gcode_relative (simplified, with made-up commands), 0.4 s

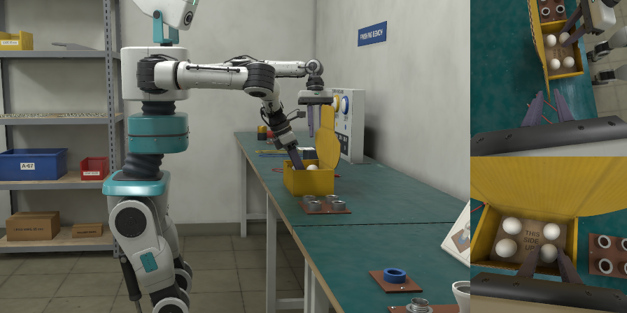R 531 -37 61, 42 1 -91, 2 -100 0, 44. L 620 175 182, 0 -26 -97, -100 -2 1, 28. Base. Camera 215 -1751 393, 5 99 -15, 100 -5 0

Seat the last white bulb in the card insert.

T1 G91 G1 X-0.3 Y0.0 Z-0.8 A0.0 B0.0 C0.0 S53.6
T2 G91 G1 X-0.2 Y-0.3 Z-0.4 A0.0 B0.0 C0.0 S0.0
